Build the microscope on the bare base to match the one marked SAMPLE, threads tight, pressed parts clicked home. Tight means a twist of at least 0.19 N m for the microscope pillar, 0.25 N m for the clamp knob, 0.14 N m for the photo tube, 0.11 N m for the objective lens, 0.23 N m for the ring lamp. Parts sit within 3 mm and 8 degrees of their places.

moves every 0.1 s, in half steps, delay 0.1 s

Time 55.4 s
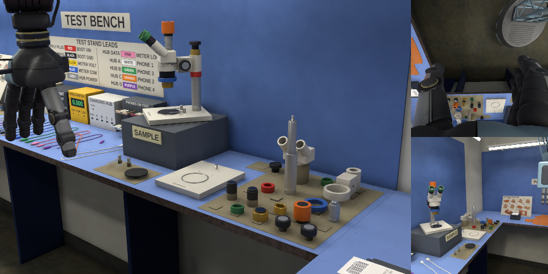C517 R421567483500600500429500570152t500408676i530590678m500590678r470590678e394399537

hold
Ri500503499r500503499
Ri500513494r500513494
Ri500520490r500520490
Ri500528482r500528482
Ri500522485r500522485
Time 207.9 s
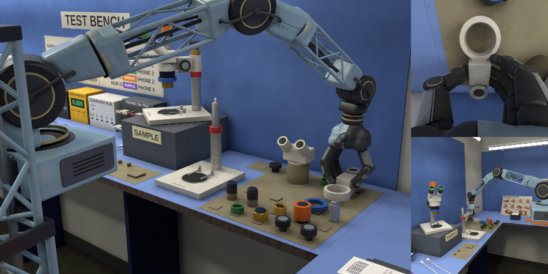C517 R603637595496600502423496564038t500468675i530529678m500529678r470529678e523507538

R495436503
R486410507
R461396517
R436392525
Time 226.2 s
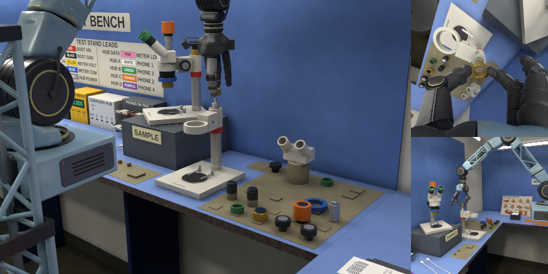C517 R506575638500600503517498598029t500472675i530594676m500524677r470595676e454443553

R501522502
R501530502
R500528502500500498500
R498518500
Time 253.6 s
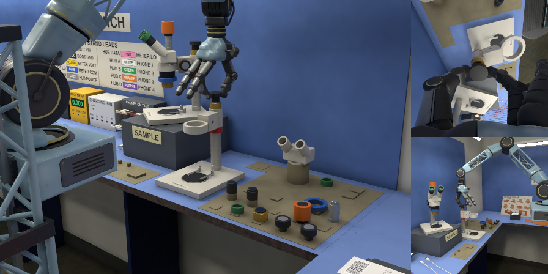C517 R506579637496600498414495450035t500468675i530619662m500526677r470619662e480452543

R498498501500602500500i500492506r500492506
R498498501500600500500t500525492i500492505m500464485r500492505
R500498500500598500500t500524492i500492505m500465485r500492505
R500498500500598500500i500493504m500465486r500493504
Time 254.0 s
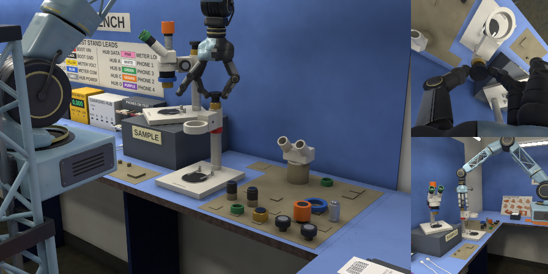C517 R506579638495600500402495519034t500469675i530610669m500527677r470610669e472449546

R500498502500598500500t500523492i500492504m500466486r500493504
R500498500500598498500t500522493m500467487r500494503
R500498500500598498500i500494503m500468487r500495502
R502498500500598500500t500521493i500495502r500496502
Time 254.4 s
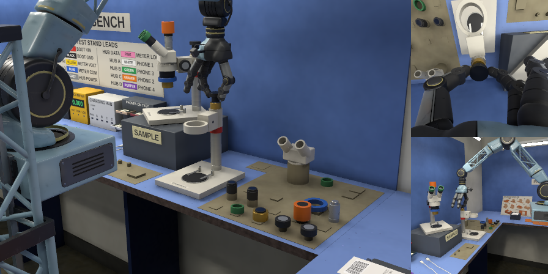C517 R506579638497600502438497578035t500469675i530600674m500527677r470601674e465446549

R502498500500596500500t500520493i500495502m500469488r500496502
R502498500500596500500i500497501m500470488r500496502
R502498499500596500500t500519494r500497501
R502498499500594500500m500470489
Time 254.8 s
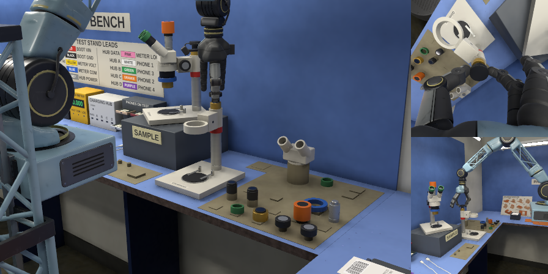C517 R506579638499600503502497600035t500469675i530595676m500527677r470596676e457445553

R502498499500594500500
R503498497498596500500
R503498497498598500500t500518494m500471489
R503500497500598500500m500472489
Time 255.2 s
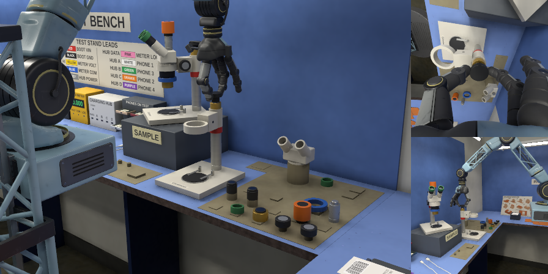C517 R506579639501600502564498577035t500469675i530595676m500528677r470594676e451445558

R503498497500598500500m500472490
R503498495500598502500t500517495
R501500494498598501500
R501500494498598500500
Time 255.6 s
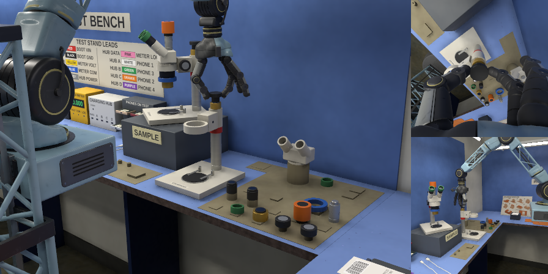C517 R506579639502600500598498517035t500469675i530595676m500527677r470594676e444446563

R500500494498598500500m500474490
R500500494500598502500
R500500494500600502500t500516495m500475491
R500500494500602500500m500476491
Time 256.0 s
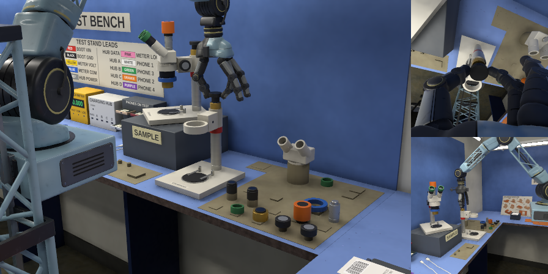C517 R507579639501600498582498442035t500469676i530595676m500527677r470594676e437449570

R497500495498602500500
R497500495500600502500t500513496m500481494
R497500495500600502500t500505499m500492498
R497500495500602502500t500499500m500500501
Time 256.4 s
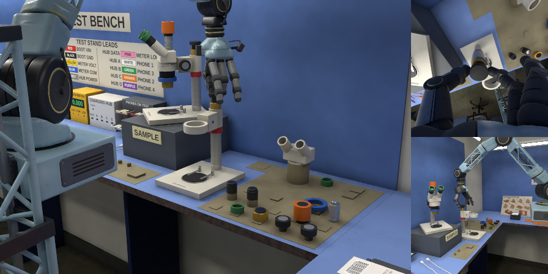C517 R507579638499600497532497405035t500468676i530595676m500527677r470594676e433451574

R497500497500578500500m500501500
R498500500500538500500
Rt500500499m500501499
Rt500498500m500502500
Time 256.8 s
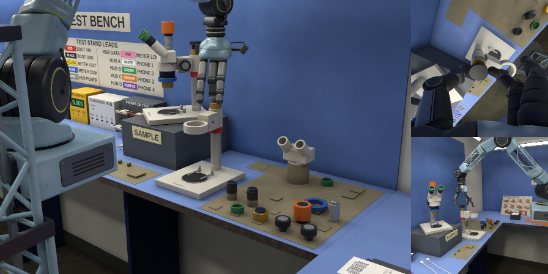C517 R507578638498600497479497402040t500466676i530595676m500529678r470594676e429454577

Rt500496500m500504500
Rt500496500
Rt500498500i500509496m500503500r500509496
R500500500500474500500i500519490m500502500r500519490
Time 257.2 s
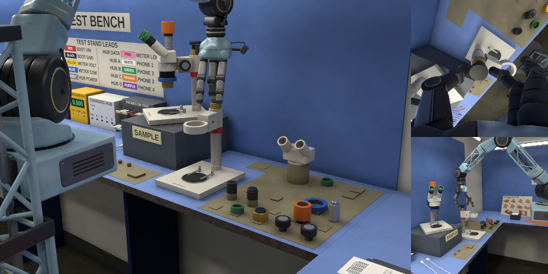C517 R507578638498600497479497402045t500463676i530595676m500532678r470594676e429454577

R498500500500436500500i500520489m500502500r500520489
R500500500500408500500i500516489r500516490
R500500500500398500500i500511491r500510492
R500498502500398500500i500505496r500506495
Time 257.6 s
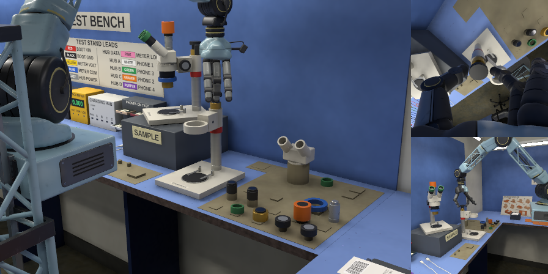C517 R507579638499600497517497401048t500463676i530616665m500534678r470615665e432452575

R500498500500398500500i500505496r500505496
R500500500500398500500
R500500500500400500500i500505496r500505496
R498500500500402500500i500505496r500505496
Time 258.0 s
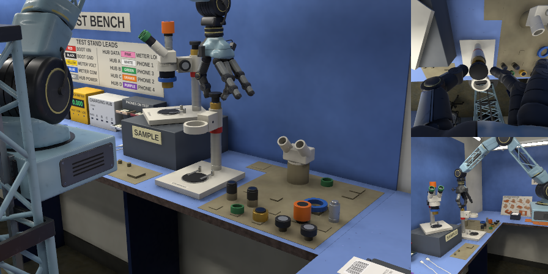C517 R507579638501600497578497438049t500463676i530620661m500534678r470620661e437449570

R498498500500402500500
R500498500500402500500
R500500498500404500500
R498500500502404500500
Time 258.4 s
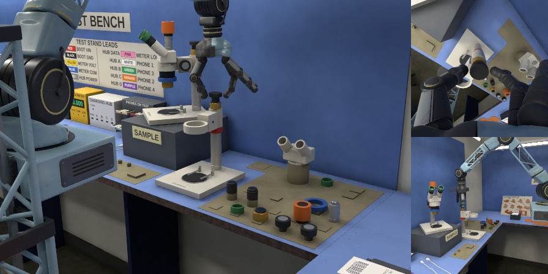C517 R506579638502600498600498504049t500463676i530624658m500534678r470624658e443447564

R498500500502404500500
R498498500500404500500
R500500498500402500500
R500500500500402500500
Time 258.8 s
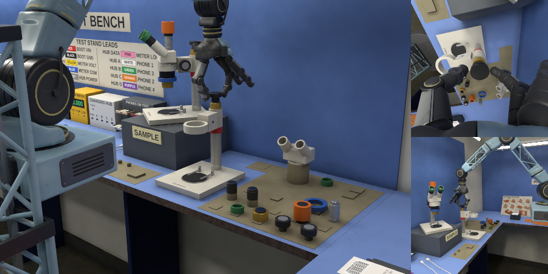C517 R506579638502600501575498566049t500463676i530625657m500534678r470625657e449445559

R500500498500404500500
R499500498500406500500
R500500498500406500500
R500500498500406500500
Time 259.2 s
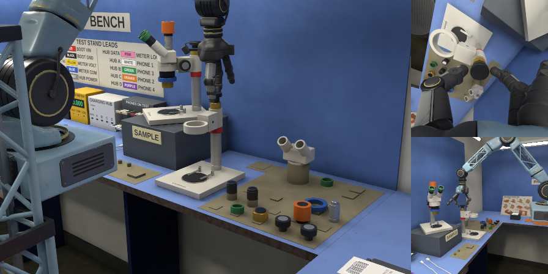C517 R506579638500600502507498600049t500463676i530625657m500534678r470625657e458445553

R500500498500404502500
R500500500500404502500
R502500500500404500500
R502500500500404500500e530508487
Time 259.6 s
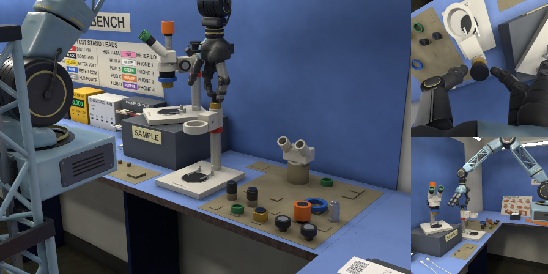C517 R506579638497600502442497581049t500463676i530625657m500534678r470625657e466446549

R500500500500402500500
R500500500500402500500
R500500498500402500500
R500500498500404500500t500502500m500499500
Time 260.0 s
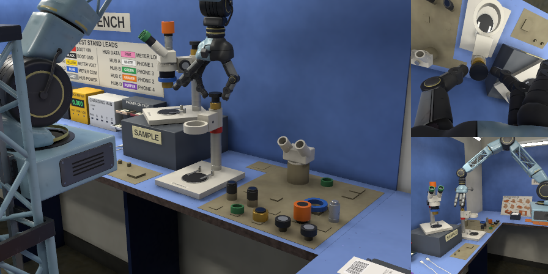C517 R506579638496600500403496525049t500463676i530625657m500534678r470625657e472449546

R500500500500402500500t500505500m500496500
R502502500500400500500
R502500500500398500500t500505500m500496500
R500500500500398500500t500499500m500496500
